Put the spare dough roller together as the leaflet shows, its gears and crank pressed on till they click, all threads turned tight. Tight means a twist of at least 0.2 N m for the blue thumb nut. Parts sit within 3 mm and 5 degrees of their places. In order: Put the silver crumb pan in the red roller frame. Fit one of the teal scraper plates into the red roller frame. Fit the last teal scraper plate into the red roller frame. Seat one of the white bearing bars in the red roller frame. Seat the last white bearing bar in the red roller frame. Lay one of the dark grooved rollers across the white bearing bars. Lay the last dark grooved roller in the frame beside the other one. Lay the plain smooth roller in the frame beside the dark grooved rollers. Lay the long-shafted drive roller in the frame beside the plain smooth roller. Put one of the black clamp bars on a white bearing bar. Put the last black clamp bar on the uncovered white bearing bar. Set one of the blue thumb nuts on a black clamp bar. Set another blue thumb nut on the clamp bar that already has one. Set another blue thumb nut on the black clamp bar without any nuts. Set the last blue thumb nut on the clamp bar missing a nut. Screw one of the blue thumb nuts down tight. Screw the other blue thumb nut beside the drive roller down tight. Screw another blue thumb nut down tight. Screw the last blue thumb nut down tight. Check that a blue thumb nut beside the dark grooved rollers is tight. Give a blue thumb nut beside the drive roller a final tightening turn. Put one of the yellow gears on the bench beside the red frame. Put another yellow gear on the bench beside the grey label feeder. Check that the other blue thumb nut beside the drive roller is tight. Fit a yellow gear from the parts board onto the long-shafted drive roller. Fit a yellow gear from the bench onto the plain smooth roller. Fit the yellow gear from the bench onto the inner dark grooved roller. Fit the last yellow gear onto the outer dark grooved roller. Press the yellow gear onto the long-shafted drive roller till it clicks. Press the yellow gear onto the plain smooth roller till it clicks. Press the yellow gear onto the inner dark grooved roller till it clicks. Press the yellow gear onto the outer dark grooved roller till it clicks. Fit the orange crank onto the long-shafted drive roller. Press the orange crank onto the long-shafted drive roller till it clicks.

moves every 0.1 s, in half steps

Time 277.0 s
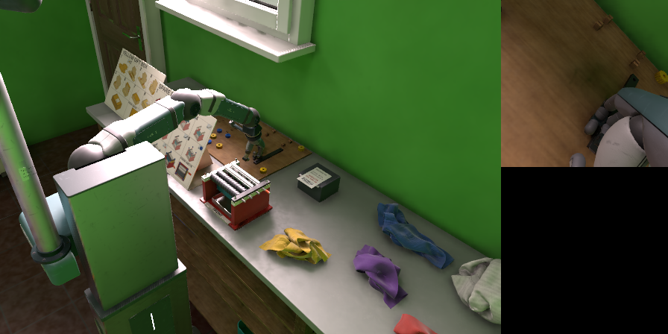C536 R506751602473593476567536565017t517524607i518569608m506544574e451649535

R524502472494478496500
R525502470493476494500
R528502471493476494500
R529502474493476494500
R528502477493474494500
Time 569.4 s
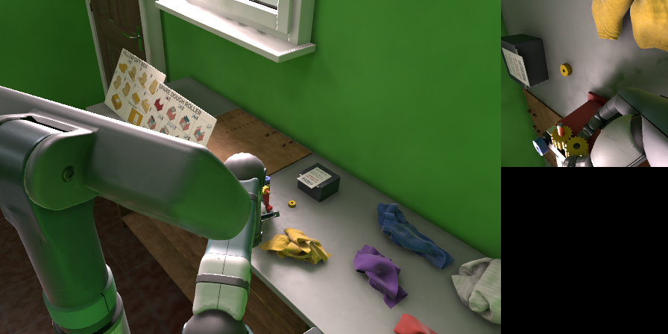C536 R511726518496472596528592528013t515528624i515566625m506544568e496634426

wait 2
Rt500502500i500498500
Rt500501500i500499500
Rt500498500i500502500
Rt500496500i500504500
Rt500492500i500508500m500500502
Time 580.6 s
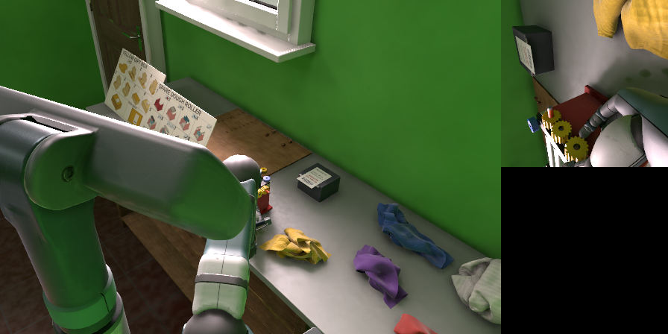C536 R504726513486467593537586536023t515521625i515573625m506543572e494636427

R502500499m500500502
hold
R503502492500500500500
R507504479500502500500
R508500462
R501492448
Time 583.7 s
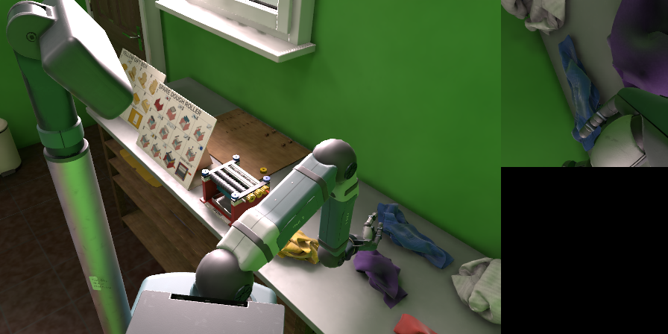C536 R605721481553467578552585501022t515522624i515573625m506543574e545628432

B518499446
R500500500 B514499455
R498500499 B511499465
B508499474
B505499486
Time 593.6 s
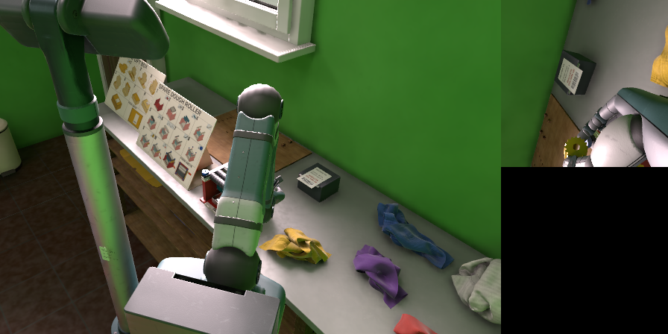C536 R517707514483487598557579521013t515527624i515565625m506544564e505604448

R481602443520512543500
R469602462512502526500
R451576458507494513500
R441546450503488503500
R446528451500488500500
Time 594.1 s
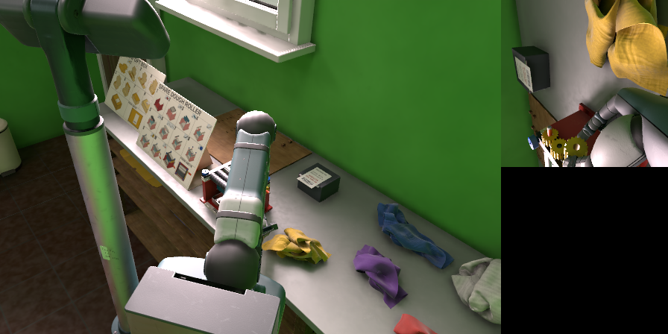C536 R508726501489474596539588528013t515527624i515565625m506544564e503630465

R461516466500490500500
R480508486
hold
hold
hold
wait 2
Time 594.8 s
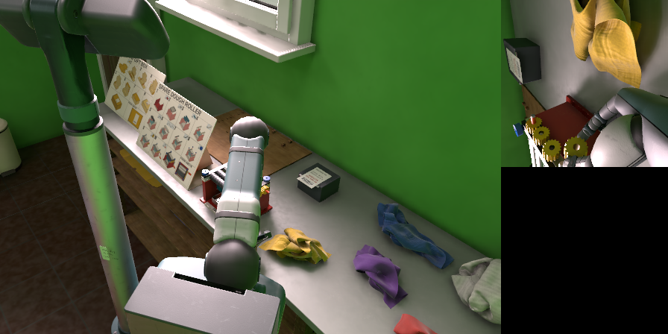C536 R503729497485474595538588530013t515527624i515565625m506544564e500634467

R500498500
hold
hold
hold
R498496517
R496492534502498501500
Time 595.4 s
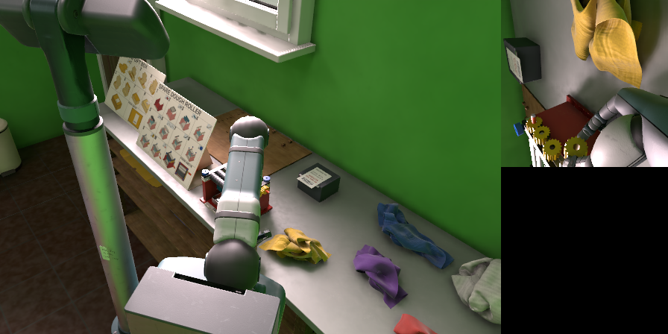C536 R503728498484474595538588530013t515527624i515565625m506544564e500633467

R493490541504498501500
R492492535504498499500
R493494524502498500500
R493498514502498500500
R492500510500498500500
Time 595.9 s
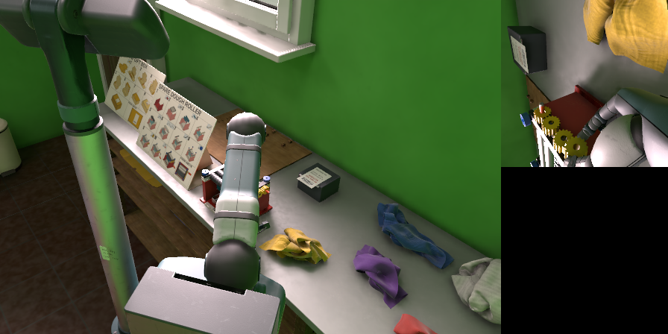C536 R501726505483471594537587534013t515527624i515565625m506544564e498631466

R492500510500498500500
R496500507
R499500502
hold
hold
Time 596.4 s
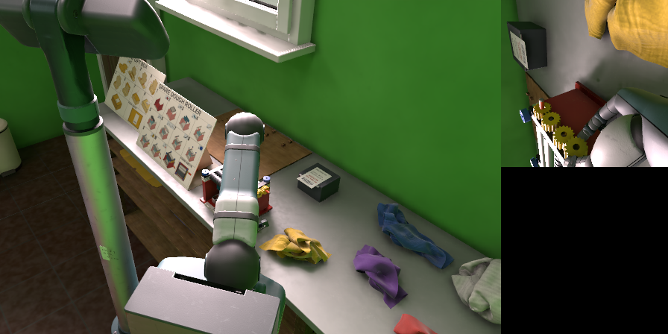C536 R500726507482471594536587534013t515527624i515565625m506544564e497631466

R495500505499500506500
R492502508501500512500
R492502508
hold
R500500500
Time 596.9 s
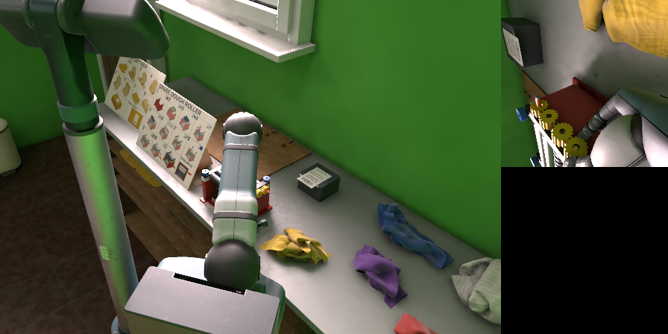C536 R498726508483470594532588534013t515527624i515565625m506544564e496631466

hold
hold
hold
Rt500503499i500497499
Rt501500500i500499500
Rt500498500i500502500
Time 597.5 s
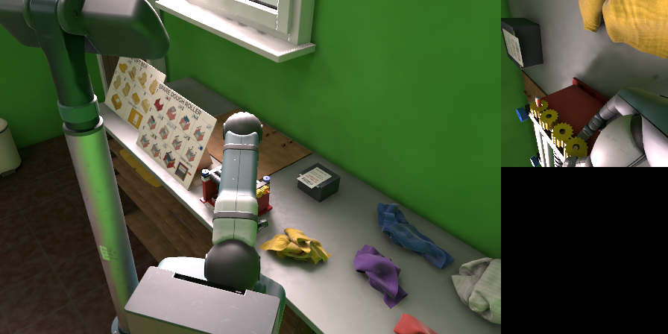C536 R498726508483470594532588534014t515526624i515565625m506544564e496631466

Rt500496500i500504500
Rt499495500i500506500m500500502
Rm500499506
Rt500498500m500499507
Rm500500506
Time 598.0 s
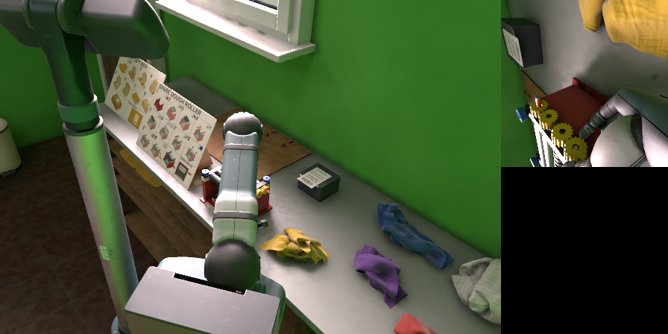C536 R498727508483470594532588534021t515521625i515571625m506544568e496631466

Ri500501500m500500502
R501500498m500500502
R504502489500502502500m500500502
R511504475
R524502462498506499500m500500502
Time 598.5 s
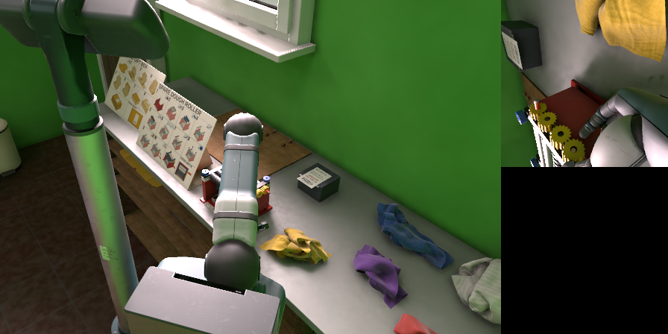C536 R499727506485470594531589534022t515521625i515573625m506543573e496632467

R541492454497510495500
R557470472491512486500
R572444508484510475500
R586434525479510472500
R603440517482516477500
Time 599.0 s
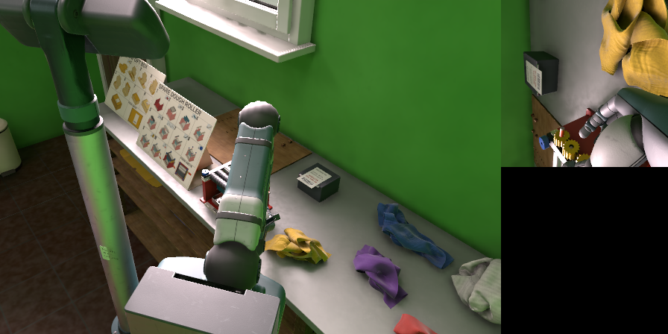C536 R515718503489482598547585521022t515521625i515573625m506543574e506617458

R615452502488520484500
R623458490491524488500
R625460479493524487500
R623462472493524489500
R621462466491524490500
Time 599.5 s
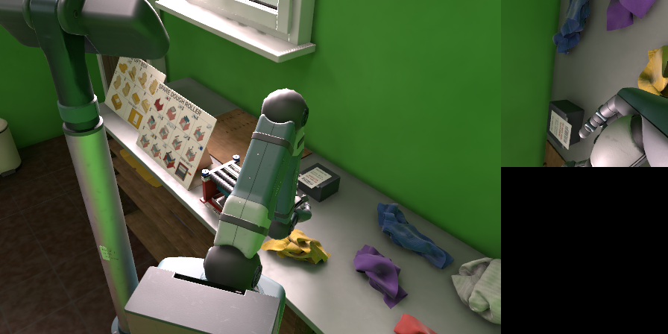C536 R542708501505490599559580505022t515521625i515573625m506543574e519603442

R620462460490524490500
R618462452490524492500
R617464446492524492500
R614464441490522492500
R610464435490522492500
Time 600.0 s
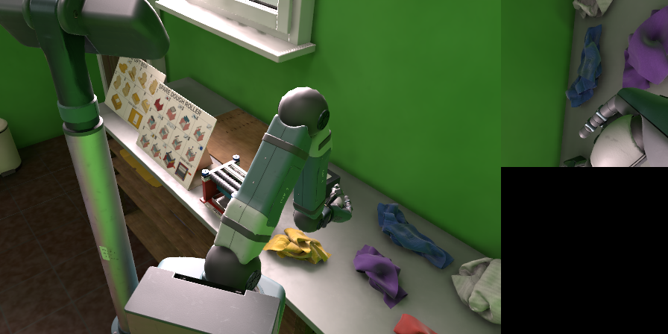C536 R575698488526498597565574484022t515521625i515573625m506543574e525595426

R607464430490522494500
R604466425490522494500
R601464421488522494500
R596464416488522494500
R590464409489522496500
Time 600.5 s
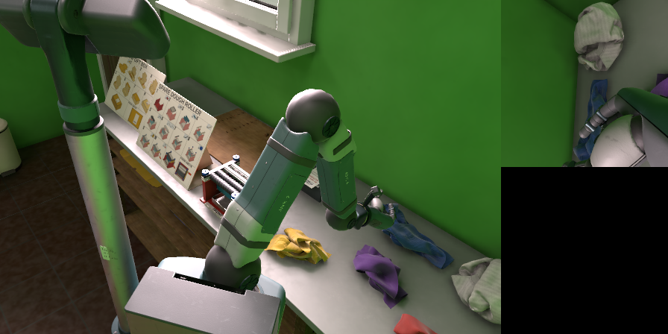C536 R599690472542505591564569467022t515521625i515573625m506543574e527589412

R587466406489522496500
R584466403489522496500
R579466400489520496500
R574466395489520496500
R569466390489520498500
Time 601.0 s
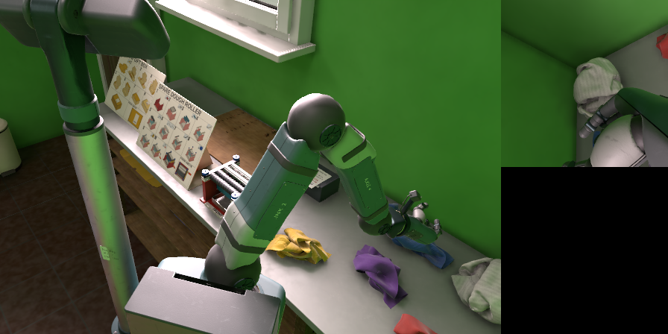C536 R622681445559512580558562448022t515521625i515573625m506543574e526586401

R564468387489520498500
R560466386489520498500
R553468383488520501500
R548468380488520501500
R542466379490518500500
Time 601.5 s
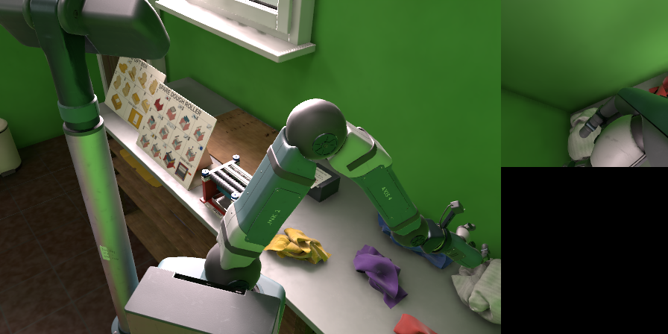C536 R637673416571520567548556433022t515521625i515573625m506543574e525584392

R536468381490518500500
R529472393490516502500
R521480413492514502500
R513486442
hold
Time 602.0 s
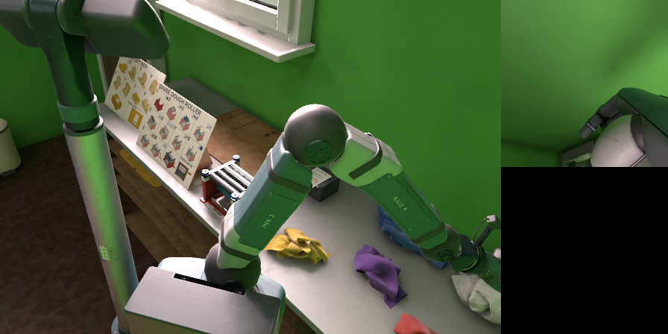C536 R644667392579525556539551423022t515521625i515573625m506543574e524583387

R500498492
R500500498500500500500
R500500498
hold
hold
Rt500497500i500505501m500500504
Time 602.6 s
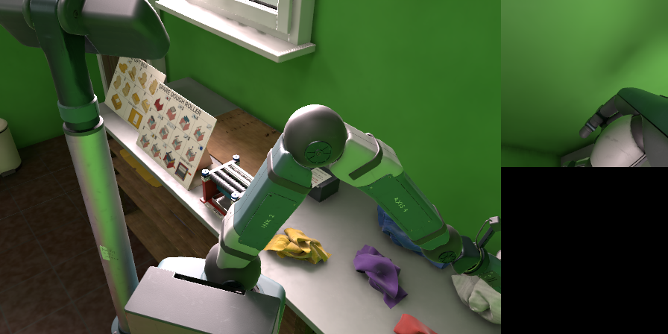C536 R644666391579525556538551423022t515521625i515573625m506543574e523583387

Rt500487502i501516502m499504521
Rt500475500i504525500m497525542
Rt500472498i506526498m498549544
Rt500479497i505518497m499557528
Rm501537509
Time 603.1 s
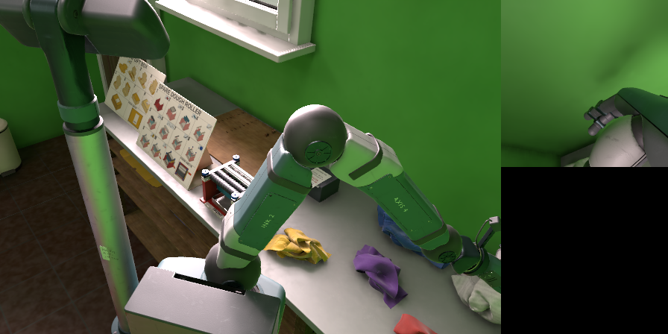C536 R644666391579525556538551423095t515490624i521605625m504594625e523583387

Rm500520501
hold
hold
hold
B499500505
B498500514
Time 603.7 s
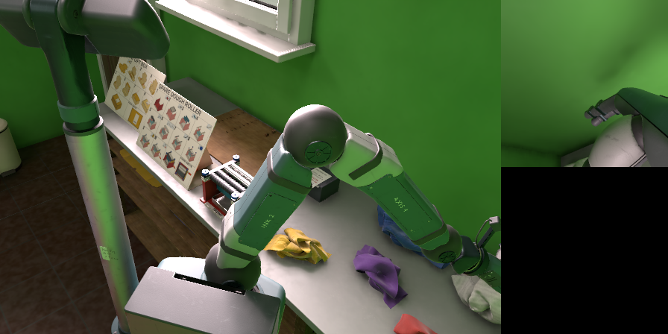C536 R644666392579525556538551423096t515488623i521606624m504606626e523583387

B497500525
R498500500 B495500535
R500500502 B494500545
B492500554
R500500500 B491500562
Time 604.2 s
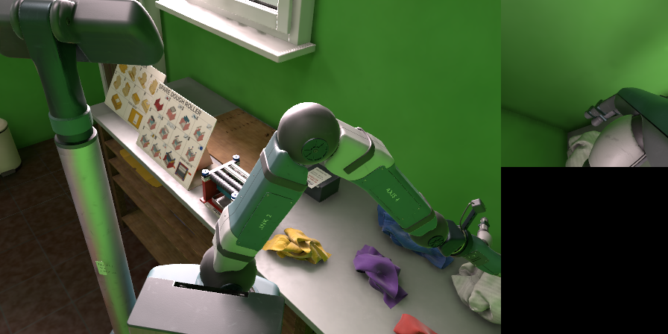C536 R640666410571525566548551429096t515488623i521606624m504606626e521583389

R498500502 B490499569
B490499575
B489499579
B489499581
R500500500 B488499583
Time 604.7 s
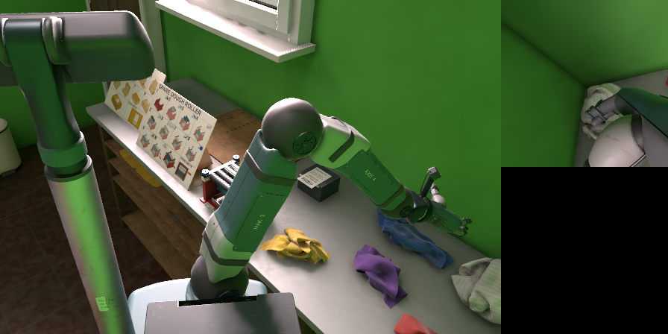C536 R623666444550525583566551445096t515488623i521606624m504606626e514583392

B488499585
B488499585
B488499583
B489499579
B489499574
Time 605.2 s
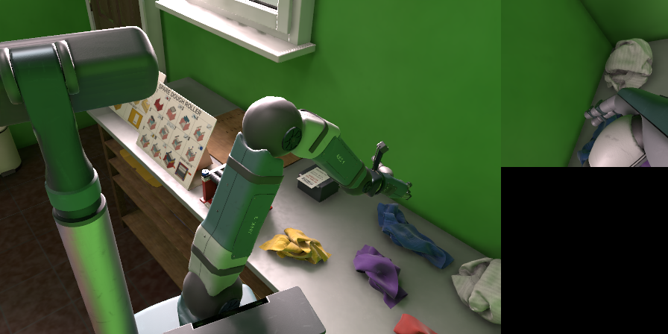C536 R595666475524525594579551466096t515488623i521606624m504606626e506583393

B490499569
B491499562
B493499554
R500500500 B494499545
B495500536
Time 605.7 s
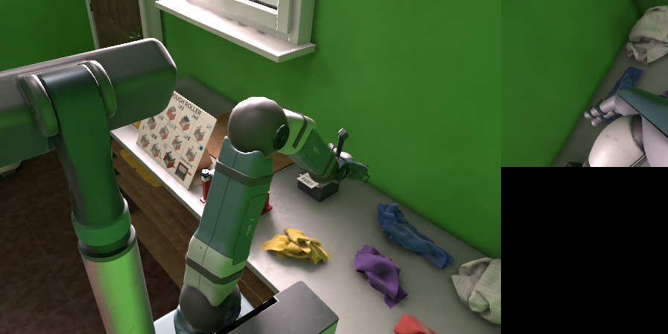C536 R572666491505525597584551483096t515488623i521606624m504606626e501583393

R501500498 B496500526
B498500515
R503500500
B503500501
B508500500
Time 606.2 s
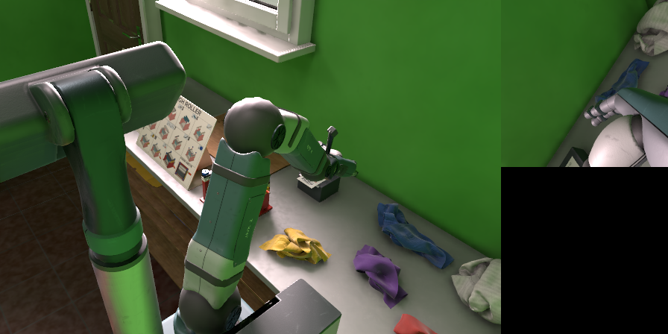C536 R564666495499525597585551488096t515488623i521606624m504606626e500583393

B514500500
B519500500
B524500501
B528500501
B533500501
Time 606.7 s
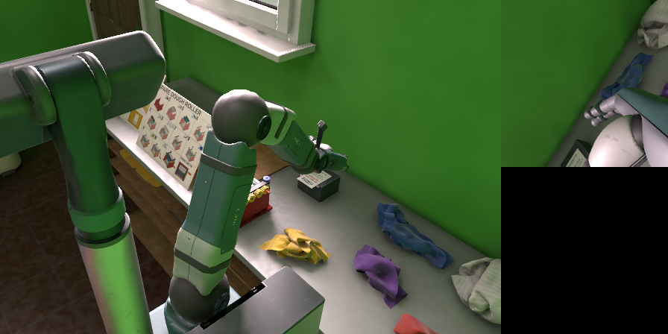C536 R558666503499525597585551488096t515488623i521606624m504606626e493583401

B538500500
B543500500
B547500500
B551500500
B555500500
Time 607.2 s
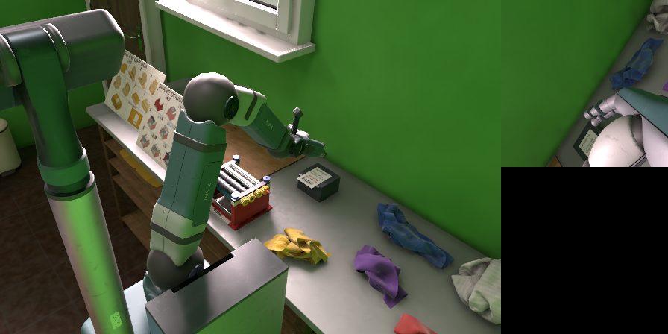C536 R543666520499525597585551488096t515488623i521606624m504606626e479583418

B559500500
B563500500
B566500500
B568500500
B570500500
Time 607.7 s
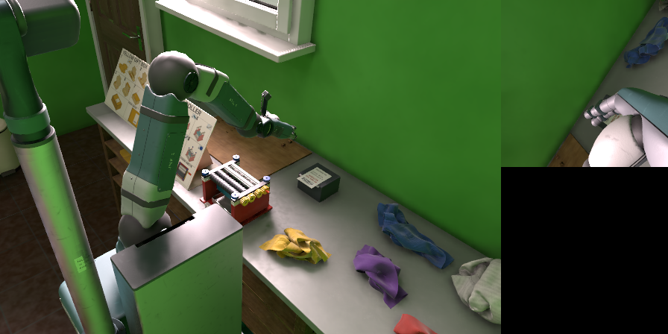C536 R523666545499525597585551488096t515488623i521606624m504606626e458583443

B573500500
B575500500
B576500500
B577500500
B579500499
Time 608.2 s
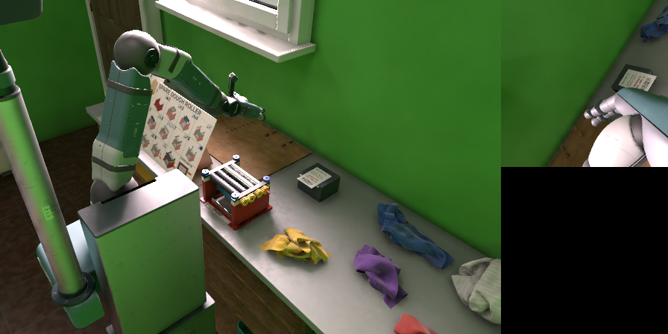C536 R499666575499525597585551488096t515488623i521606624m504606626e434583473

B579500499
B579500500
R500500500 B579500500
B579500500
B578500499
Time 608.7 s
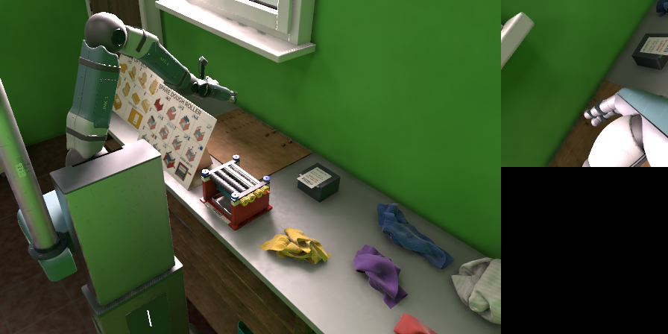C536 R473666607499525597585551488096t515488623i521606624m504606626e408583505

B576500500
B575500500
B573500500
B571500499
B568500499
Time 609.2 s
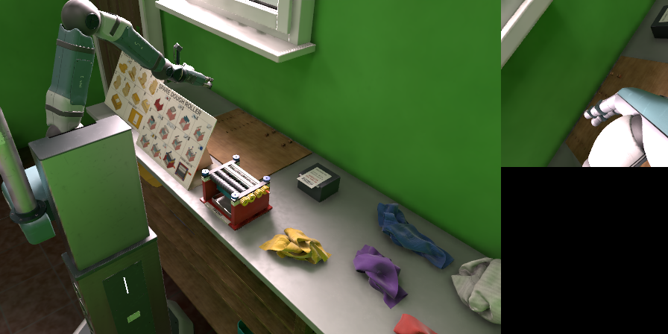C536 R451666634499525597585551488096t515488623i521606624m504606626e384583535

B565500500
B562500500
B559500500
B555500500
B551500500
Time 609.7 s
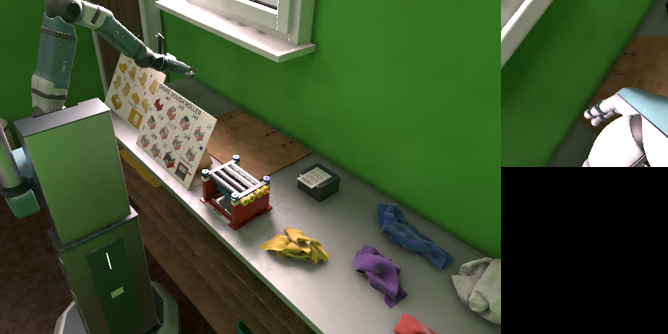C536 R429666662499525597585551488096t515488623i521606624m504606626e364583560

B547500500
B543500500
B539500500
B534500500
B529500500
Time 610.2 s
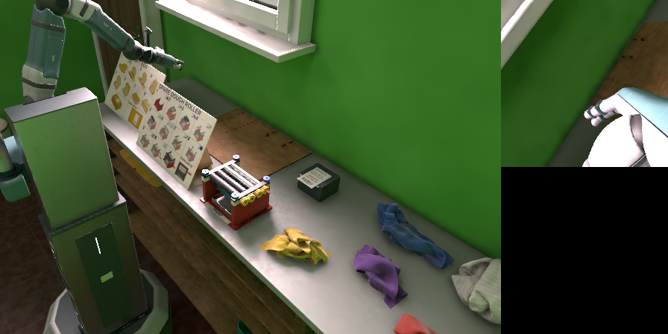C536 R416666679499525597585551488096t515488623i521606624m504606626e351583577

B523500500
B518500500
B513500499
B509500499
hold
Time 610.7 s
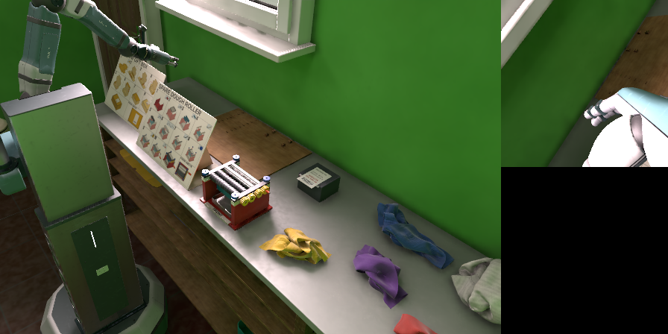C536 R410666685499525597585551488096t515488623i521606624m504606626e345583584

B502500494
B503500484
B506500472
R499500502500500500500 B509499461
R500500500 B512499451
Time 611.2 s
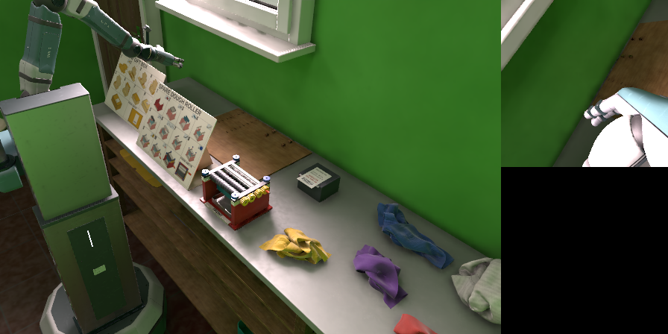C536 R418666682506525597584551482096t515488623i521606624m504606626e347583585

B514499443
R503500500 B515499436
B517499429
B518498423
B519498420
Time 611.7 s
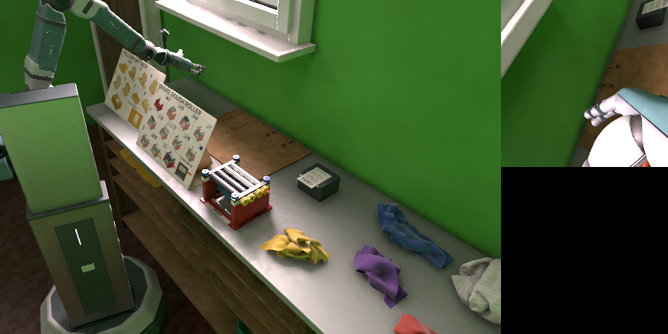C536 R441666667526525593578551465096t515488623i521606624m504606626e351583588

B520498418
R501500498 B520498418
B520498418
B519498420
B518498424
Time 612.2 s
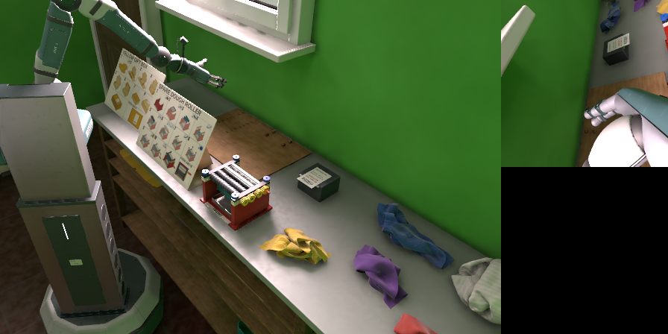C536 R469666637555525580563551441096t515488623i521606624m504606626e358583590

B517498429
B515499436
R500500500 B513499444
B511499452
B509499461
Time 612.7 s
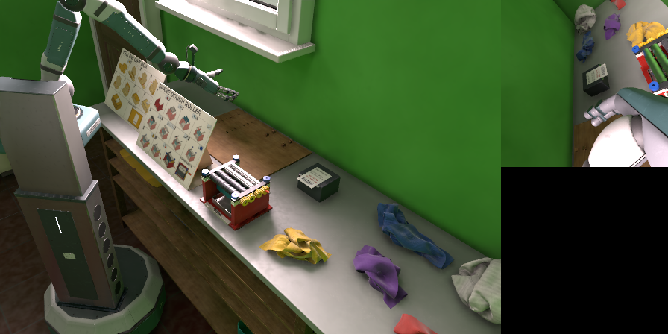C536 R481666613570525567549551430096t515488623i521606624m504606626e363583591

R500500500 B507499472
B504499483
R498500502
hold
hold
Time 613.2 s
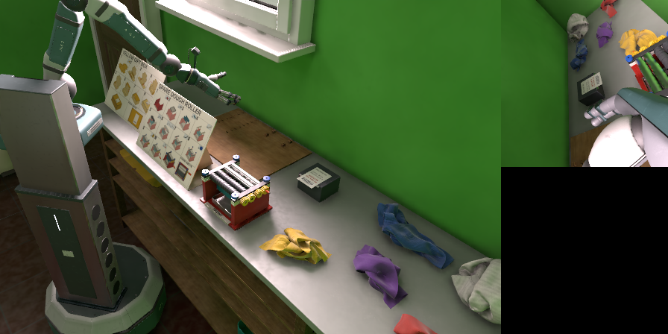C536 R484666605574525562544551427096t515488623i521606624m504606626e364583591

hold
hold
B500500500 E497500
E482500
E456500
E423500
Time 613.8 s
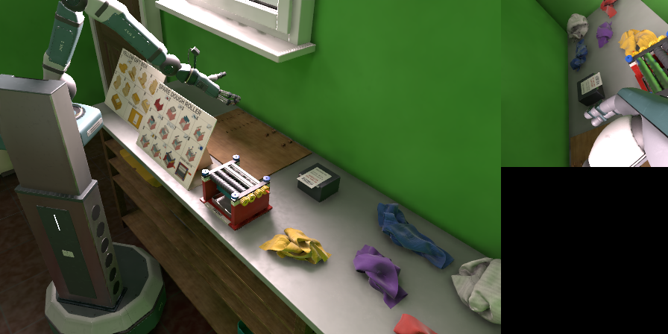C536 R484666605574525562544551426096t515488623i521606624m504606626e364583591

E392500
E365500
E347500
E338500
E339500
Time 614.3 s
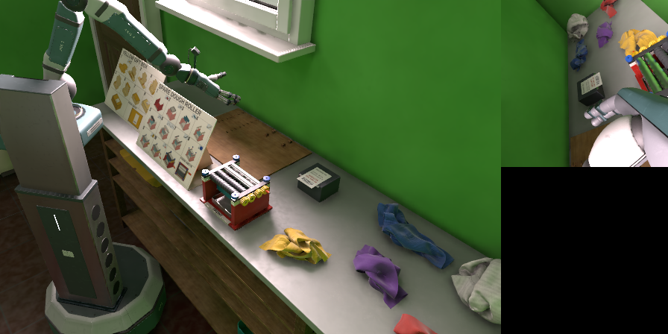C536 R484666605574525562544551426096t515488623i521606624m504606626e364583591

E350500
E371500
E399500
E434500
hold
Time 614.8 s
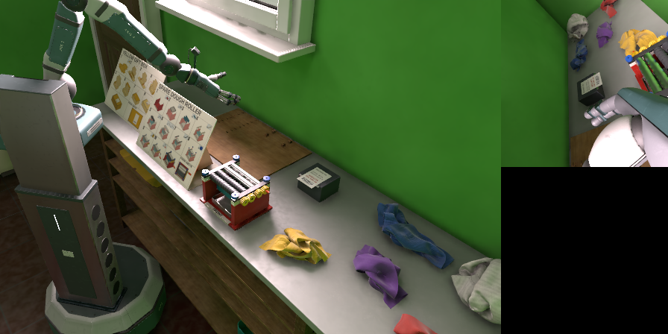C536 R484666605574525562544551426096t515488623i521606624m504606626e364583591

hold
hold
hold
hold
hold
R504500496t500501500i500499500m500499499
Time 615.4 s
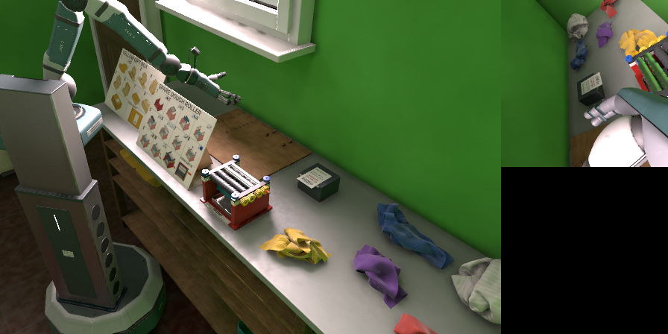C536 R484666605574525562544551426096t515488623i521606624m504606626e364583591

R520500478496502500500t500512501i500488501m500488499
R540504454490504502500t500516501i500486501m500488500
R557510424484506504500t500515500i500487500m500487500
R565516402480506506500t500513500i500488500m500487500
R563526390478506506500t500507500i500495500m500488500
